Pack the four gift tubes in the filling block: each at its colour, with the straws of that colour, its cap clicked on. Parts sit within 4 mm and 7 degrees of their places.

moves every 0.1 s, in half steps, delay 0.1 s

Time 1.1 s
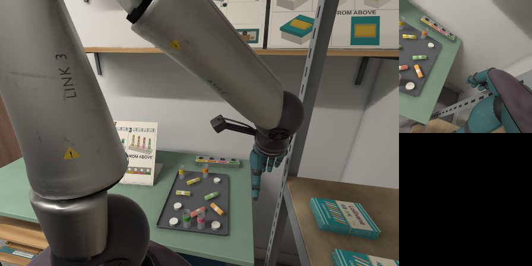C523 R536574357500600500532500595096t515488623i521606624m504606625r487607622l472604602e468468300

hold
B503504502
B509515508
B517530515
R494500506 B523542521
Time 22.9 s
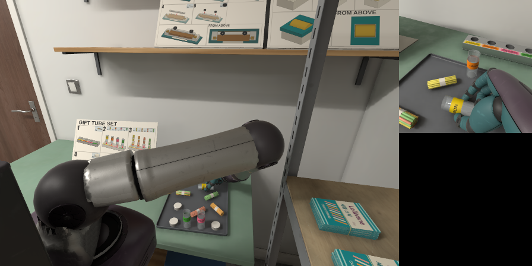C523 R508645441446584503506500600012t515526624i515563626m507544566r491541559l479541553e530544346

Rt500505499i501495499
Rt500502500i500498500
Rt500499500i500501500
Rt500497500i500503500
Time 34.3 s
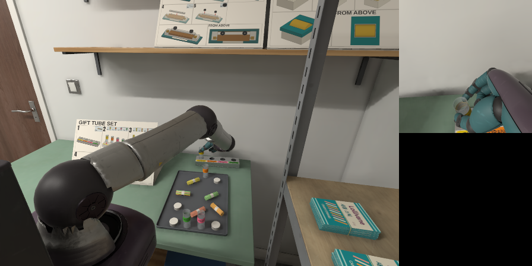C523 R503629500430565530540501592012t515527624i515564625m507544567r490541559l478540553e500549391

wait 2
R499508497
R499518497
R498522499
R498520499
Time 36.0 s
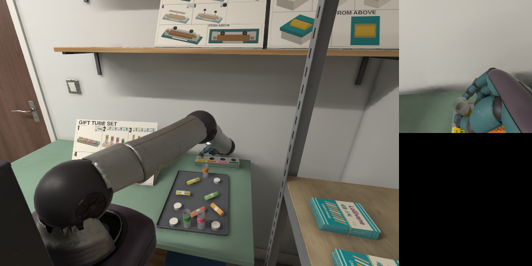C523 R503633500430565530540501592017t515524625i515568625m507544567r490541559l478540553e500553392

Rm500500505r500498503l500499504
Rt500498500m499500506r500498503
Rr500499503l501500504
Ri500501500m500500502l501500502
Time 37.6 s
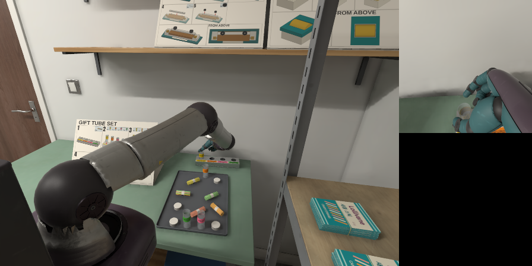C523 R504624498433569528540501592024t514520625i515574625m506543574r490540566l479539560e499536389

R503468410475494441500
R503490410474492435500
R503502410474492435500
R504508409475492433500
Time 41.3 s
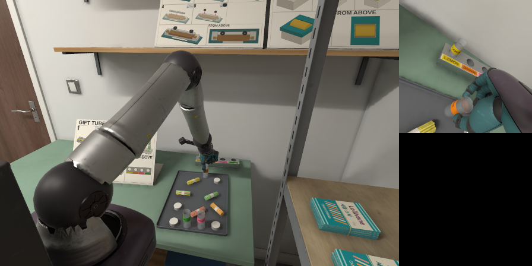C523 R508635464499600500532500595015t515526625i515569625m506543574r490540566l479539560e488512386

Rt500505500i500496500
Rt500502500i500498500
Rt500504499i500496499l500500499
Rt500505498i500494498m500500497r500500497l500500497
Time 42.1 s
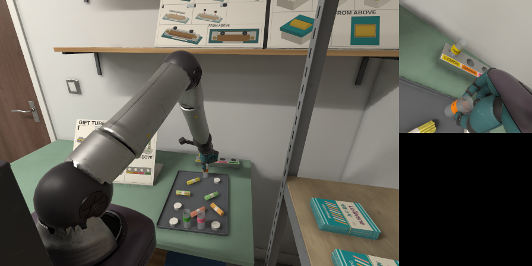C523 R508635464499600500532500595011t515529624i515567625m506543570r490540562l479540556e488512386

hold
Rm500501498r500501498l500500498
hold
R498494499
R501472503
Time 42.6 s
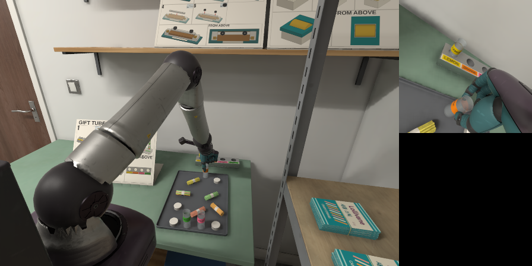C523 R508635464499600500532500595011t515529624i515567625m506544567r490541559l479540553e488512386

R503450514
R516436547
R524436584
R534444618
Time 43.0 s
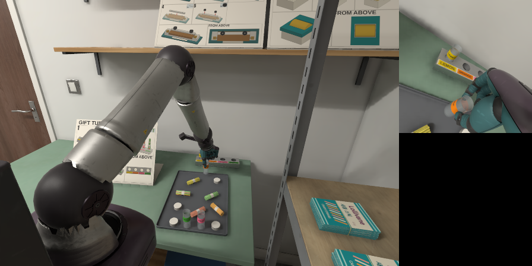C523 R510626470499600500532500595011t515529624i515567625m506544567r490541559l479540553e477510390

R535454631e417584576
R536474627499500497500
R531494612
R520520580
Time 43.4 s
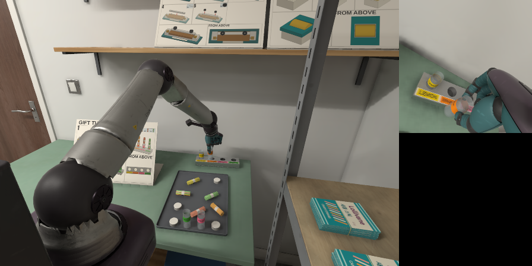C523 R516621492500600499532501595011t515529624i515567625m506544567r490541559l479540553e467525402

R513536545
R506532518
hold
hold
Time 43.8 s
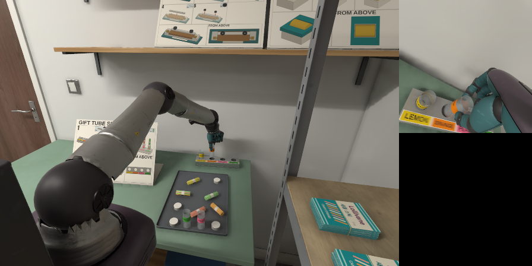C523 R517626498500600499532501595011t515529624i515567625m506544567r490541559l479540553e468535404

hold
hold
hold
R501506494504500500500
R501510494509500501500
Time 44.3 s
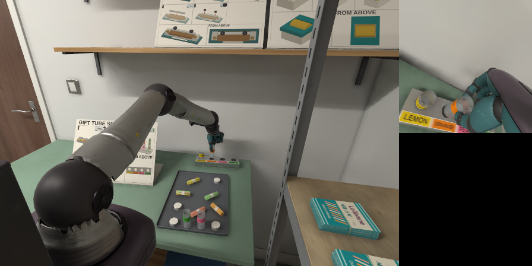C523 R517626498500600500532500595011t515529624i515567625m506544567r490541559l479540553e468535404

R503514495
R502512497
R501512498
R499510497
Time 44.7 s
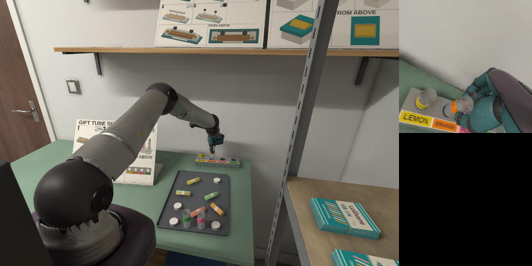C523 R518629498500600503532497595011t515529624i515567625m506544567r490541559l479540553e470535404

R499508497
R499506497
hold
hold
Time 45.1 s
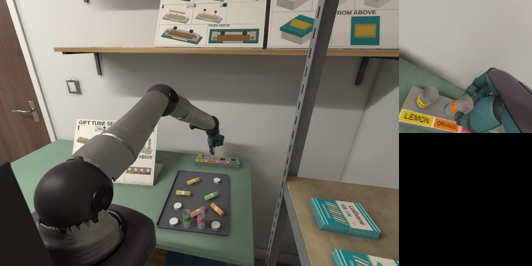C523 R518630498500600503532497595011t515529624i515567625m506544567r490541559l479540553e471536404

hold
R501508498t501506499m500500499
R499518497
R499524497
R499520497
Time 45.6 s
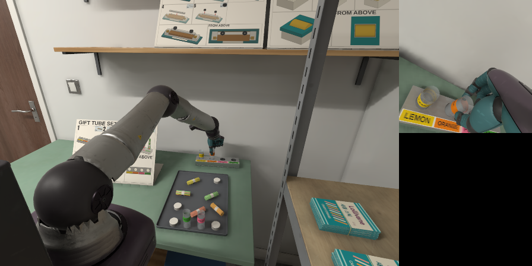C523 R518633498500600503532497595011t515529625i515567625m506544566r490541559l479540553e471538404

R501512498
hold
hold
hold
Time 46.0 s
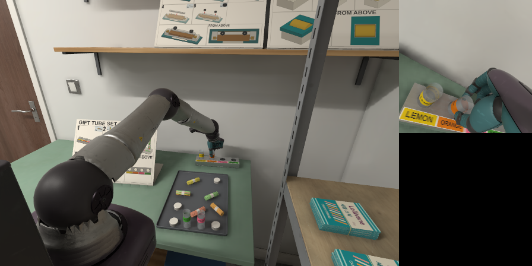C523 R518634498500600503532497595012t515529624i515567625m506544566r490541559l479540553e471539404

Rt500503499i500497499
Rt499500500i500499500
Rt500498500i500502500
Rt500496500i500504500
Rt500491500i500508500m500500502r500500502l500500502
Ri500505500m500499505l500498502
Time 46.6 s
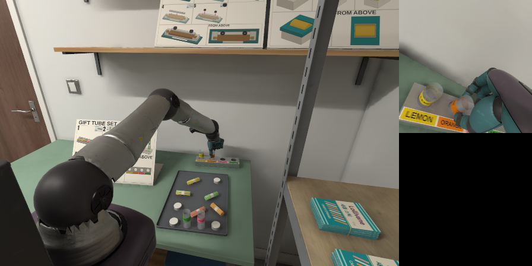C523 R518635498500600503532497595021t515523625i515574625m506544567r490541560l479540554e471539404

Rt500495500i500502500m500500505l501498503
Rt500499500i500499500m500500505r500500502l501499503
hold
Rm500500502r500500502
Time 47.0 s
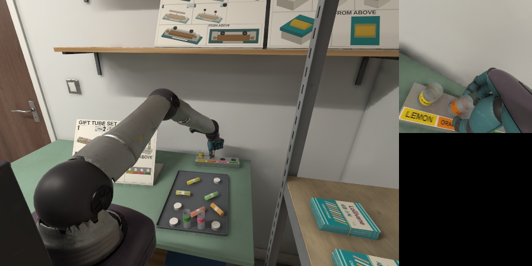C523 R518635498500600503532497595024t515520625i515574625m506544573r490541563l479538558e471539404

Rr499500502l500500501
Rm500500501l500500501
R499496497r500500502l500500501
R499494497
R499478497l500501501
R500452496r500499501
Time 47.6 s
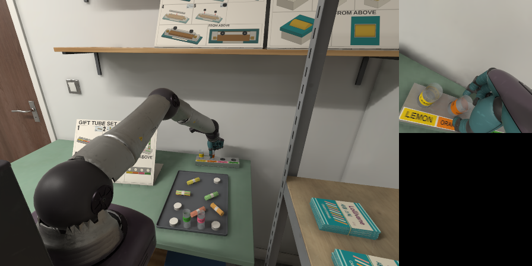C523 R518634498500600503532497595024t515520625i515574625m506544574r490541565l479539559e471538404

R497428475499500497500
R492414437497500493500
R482426394494500487500
R477454360491500483500
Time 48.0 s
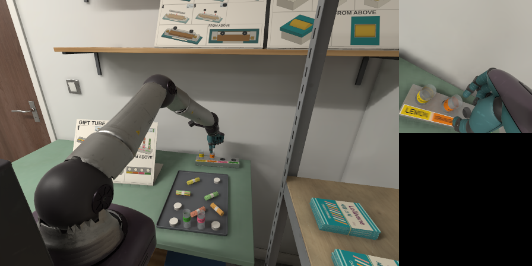C523 R517621490503600503532497595024t515520625i515574625m506544574r490540566l479539560e468522400

R472484341491500480500
R472500334491500480500
R474506330491500483500
R474508330492500486500
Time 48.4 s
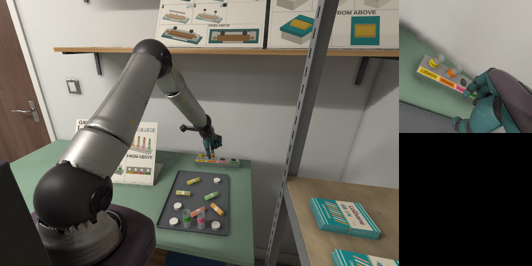C523 R513619464515599498532497595024t515520625i515574625m506544574r490540566l479539560e471502386

R475508328e580438399
R476508331497500498500e587450391
R477506329499500506500e594462384
R477506332500500512500e592472375
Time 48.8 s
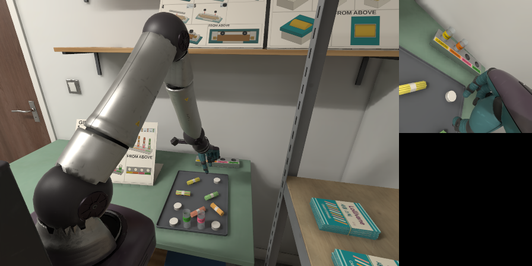C523 R509620435518598496532498595024t515520625i515574625m506544574r490540566l479539560e485492368

R477504332502500515500e590482365
R479506333505500519500e587492352
R481506337505500519500e580502345
R481508346505500519500
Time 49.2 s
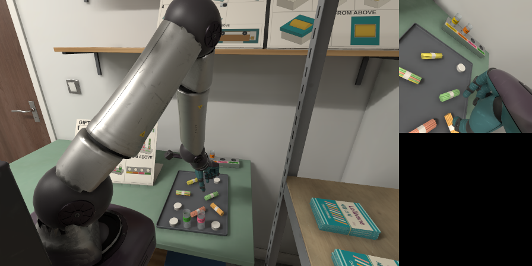C523 R505622404507600498532499595024t515520625i515574625m506544574r490540566l479539560e500490344

R482510370504500516500
R484516402503500514500
R489518437
hold
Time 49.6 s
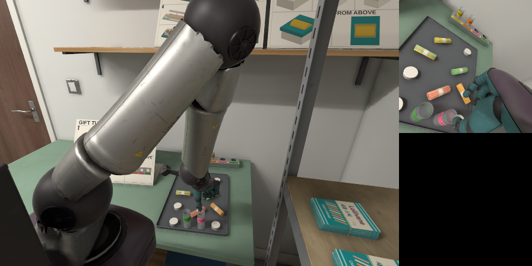C523 R502624389500600500532499595024t515520625i515574625m506544574r490540566l479539560e508493325

R498506487
hold
hold
hold
R499514502
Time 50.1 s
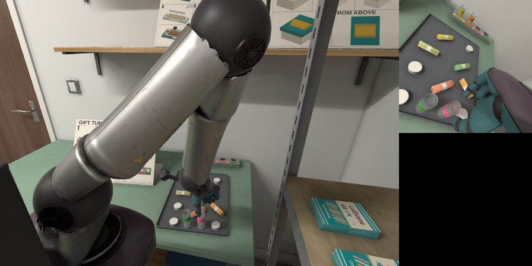C523 R502625387500600500532500595024t515520625i515574625m506544574r490540566l479539560e509494323

R498530503
R495542504500498500500
R497544501
R498538499
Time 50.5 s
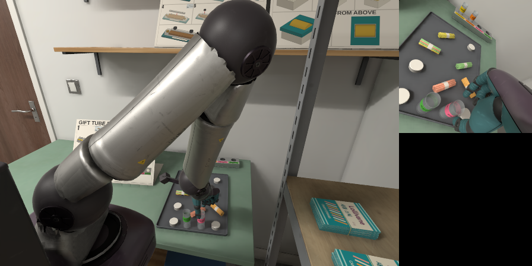C523 R502630388500600500532500595024t515520625i515574625m506544574r490540566l479539560e514500326

R498530499
R498518499
hold
hold
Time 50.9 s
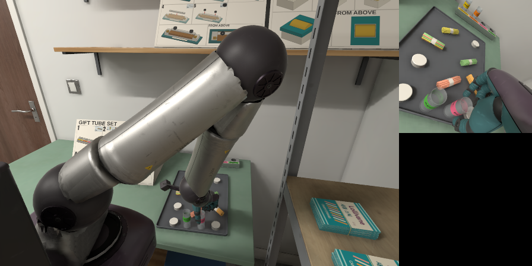C523 R502634388500600500532500595024t515520625i515574625m506544574r490540566l479539560e517504327

hold
Rt500506500i500495500
hold
Rt500506500i500495500
Rt500505500i500495500
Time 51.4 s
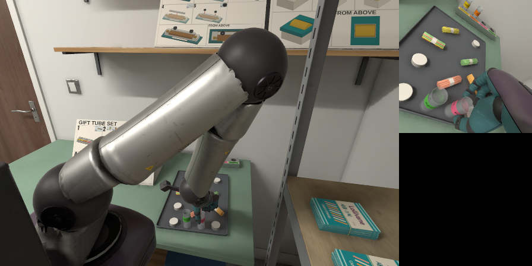C523 R502634388500600500532500595016t515525625i515569626m506544574r490540566l479539560e517504327

Rt500505500i500495500
Rt500505500i500495500
Rt500503499i500496499
Rt500506498i500494498m500500497r500500497l500500498
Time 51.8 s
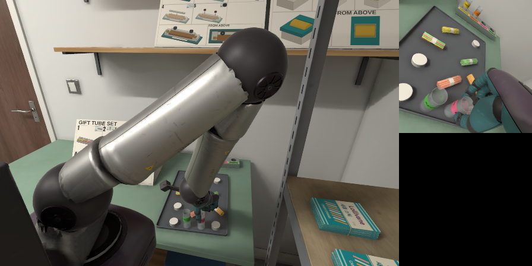C523 R502634388500600500532500595012t515528625i515566626m506544574r490540566l479539560e517504327

hold
Rt501508498i501493498m500500497r500500497l501500497
Rm500500497r500500497
Rm500500497r500500497l501500498
hold
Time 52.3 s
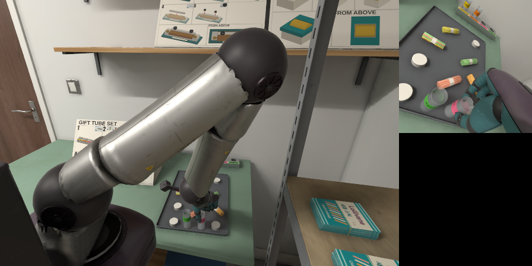C523 R502634388500600500532500595011t515529624i515566625m507544570r490540562l479539556e517504327

Ri501493499m500500497r500501498l500501498
hold
R500484500
R500454500
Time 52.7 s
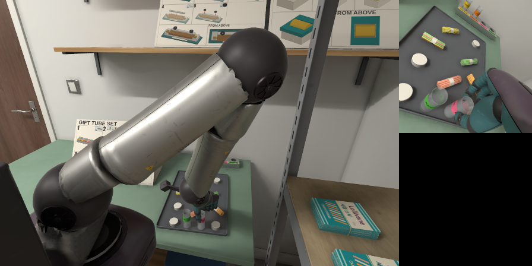C523 R502634388500600500532500595011t515529624i515566626m507544566r490541560l479540554e517504327

R512428519498502503500
R533416550495504509500
R558428586492508516500
R575452615489510522500
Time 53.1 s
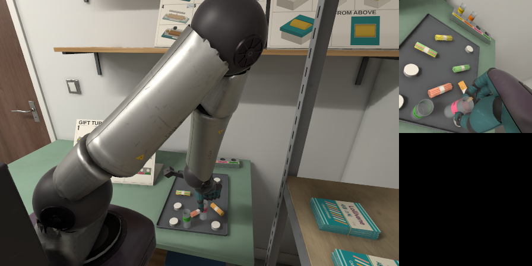C523 R508621397494600497534505594011t515529624i515566626m507544566r490541560l479540554e506491328

R585474631489510526500
R590488638489510526500
R590494638491512523500
R585494638493512519500
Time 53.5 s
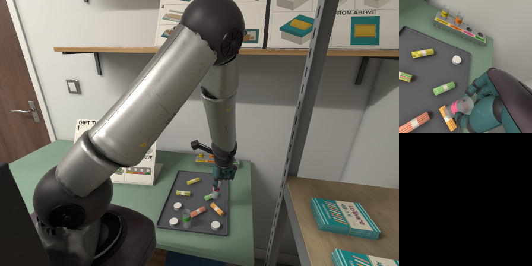C523 R521619417480598492538515591011t515529624i515566626m507544566r490541560l479540554e505494345

R577494640496514514500
R565494644499516506500
R546494649500516500500
R525494655502516492500
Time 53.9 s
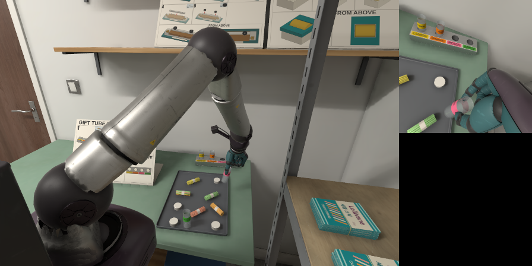C523 R533619444473596492545520587011t515529624i515566626m507544566r490541560l479540554e504504363

R508494657504516486500
R497494659505518480500
R493496659507518474500
R492496661508516472500
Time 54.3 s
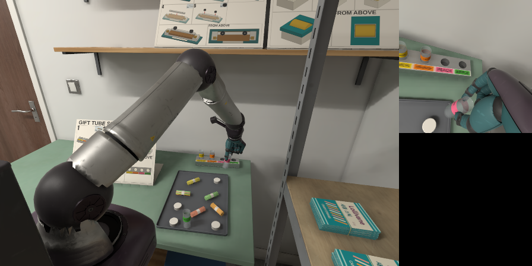C523 R534618472483598496556513582011t515529624i515566626m507544566r490541560l479540554e493514383

R490504653506514471500
R491514639505512473500
R491530609505510477500
R494544569505506484500
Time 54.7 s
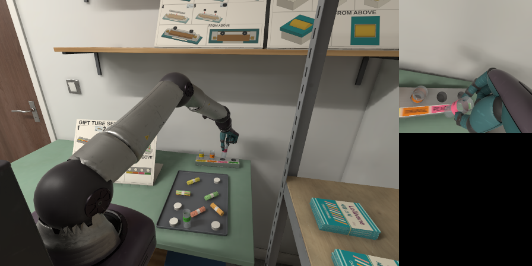C523 R533621494497600499562503578011t515529624i515566626m507544566r490541560l479540554e480531399

R496544533503504490500
hold
R502512501
hold
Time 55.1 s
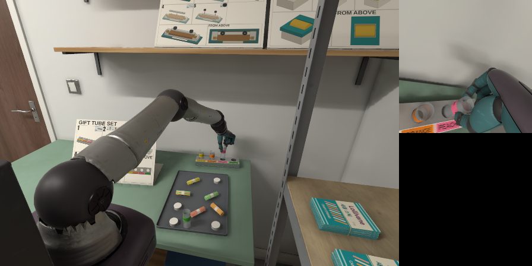C523 R532626497500600500563501578011t515529624i515566626m507544566r490541560l479540554e478539402

R501500498501500498500
hold
hold
R499504495504500498500
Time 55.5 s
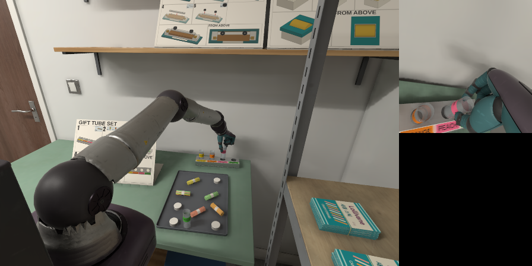C523 R533626497500600500563500578011t515529624i515566626m507544566r490541560l479540554e478540402

R497508493508500495500
R496510495508500495500
R498510496
R499510497
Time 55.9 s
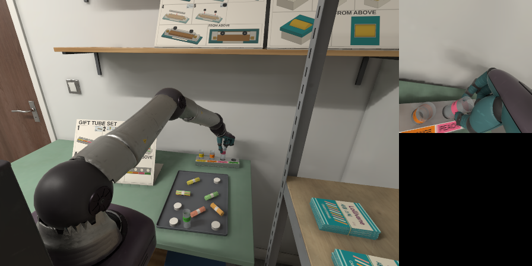C523 R532628497503600503563496578011t515529624i515566626m507544566r490541560l479540554e476538403

R502510497
R501506498
R501504498
hold
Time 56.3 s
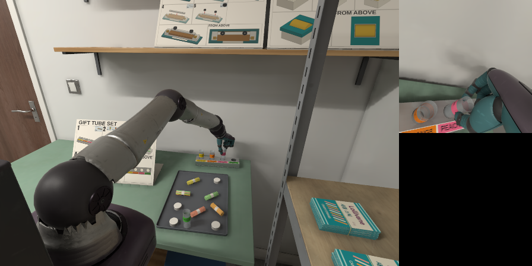C523 R532630497503600503563496578011t515529624i515566626m507544566r490541560l479540554e476540403

hold
hold
R499508497
R499518497
R499524497
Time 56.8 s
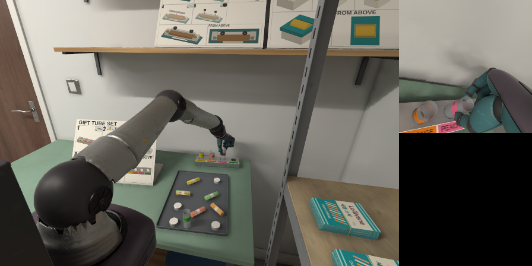C523 R532631497503600503563496578011t515529624i515566626m507544566r490541560l479540554e477541403

R499520497
R499512497
hold
hold
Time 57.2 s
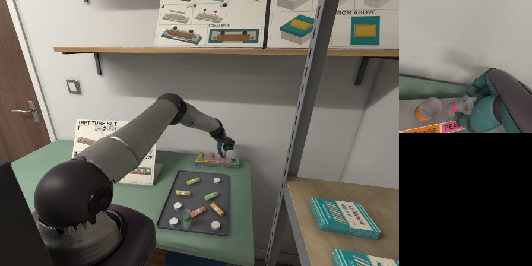C523 R532634497503600503563496578011t515529624i515566626m507544566r490541560l479540554e477543403

hold
Rt500505499i500494498r500501499
Rt500502500i500498500r500501500
Rt500499500i500501500r500499500
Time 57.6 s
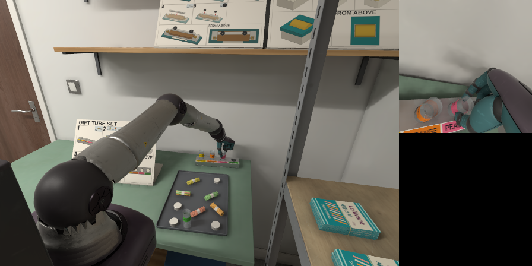C523 R532634497503600503563496578012t515528625i515566626m507544566r491541559l479540554e477543403

Rt500497500i500503500r500499500
Rt500495500i500505500
Rt500492500i500508500m500499503r500500502l500500502
Rt500495500i500505500m500499505r500500504l500498503
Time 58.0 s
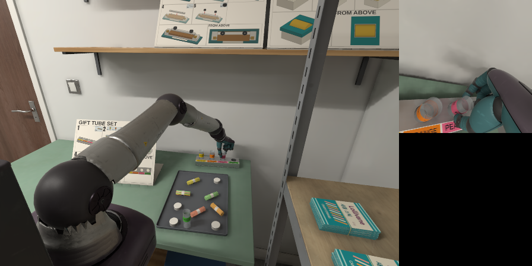C523 R532634497503600503563496578020t515523625i515572626m507544567r491540560l479540554e477543403

Rm500500506
Rm500500504r499501503l500499503
Rm500500503r499500502
Rr500500502
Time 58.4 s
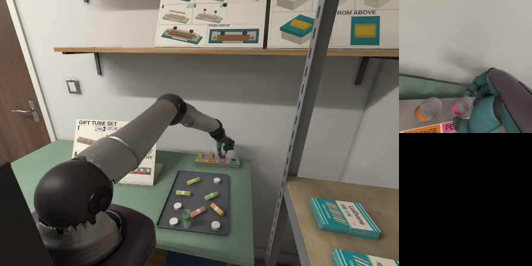C523 R532634497503600503563496578023t515520625i515574626m507543574r490540565l478539559e477543403

Rl500500501
Rr500500501
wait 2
R499496497
R499488497
R500462496
R497436489
